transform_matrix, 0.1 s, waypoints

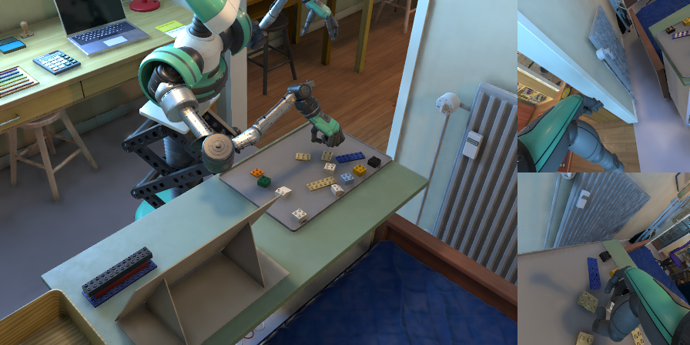R 553 -47 59, -2 -1 -100, 100 9 -2, 14, tips 17 26 106, 17 68 108, 6 43 74, -10 40 66, -21 39 60. L 362 437 211, 0 0 -100, -100 0 0, 96, tips 15 12 123, 21 -106 124, 4 -106 125, -13 -107 122, -28 -104 102. Base. Camera 876 -1442 1115, -29 71 -64, 92 38 1
right matrix: -0.095 0.995 -0.017 0.553 0.995 0.095 -0.007 -0.047 -0.006 -0.017 -1.000 0.059; gripper: 0.014; thumb: 0.017 0.026 0.106; index: 0.017 0.068 0.108; middle: 0.006 0.043 0.074; ring: -0.010 0.040 0.066; little: -0.021 0.039 0.060
left matrix: -0.001 -1.000 -0.001 0.362 -1.000 0.001 -0.001 0.437 0.001 0.001 -1.000 0.211; gripper: 0.096; thumb: 0.015 0.012 0.123; index: 0.021 -0.106 0.124; middle: 0.004 -0.106 0.125; ring: -0.013 -0.107 0.122; little: -0.028 -0.104 0.102
base: 0.000 0.000 0.000

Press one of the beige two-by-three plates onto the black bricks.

right matrix: -0.096 0.995 -0.011 0.557 0.995 0.096 -0.004 -0.040 -0.002 -0.011 -1.000 0.049; gripper: 0.015; ring: -0.011 0.040 0.066; little: -0.021 0.039 0.059
left matrix: -0.001 -1.000 0.000 0.362 -1.000 0.001 -0.001 0.436 0.001 0.000 -1.000 0.212
